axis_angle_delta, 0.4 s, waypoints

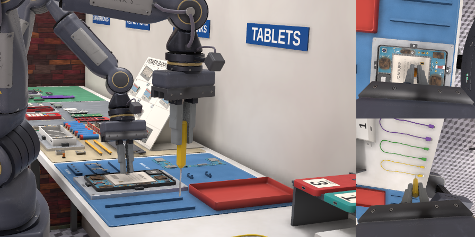R 348 -402 1075, 0 0 -100, -96 -27 0, 15. L 393 27 898, 1 -31 -95, -100 -1 0, 7. Base. Camera -86 -1355 1301, 40 90 -18, 92 -40 4

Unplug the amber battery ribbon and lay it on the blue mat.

right position: 0.0 0.0 0.0; gripper: 0.0
left position: 3.7 8.5 -0.1; rotation: 0.76 0.65 0.04 0.5; gripper: 0.0
base: 0.0 -0.1 0.0
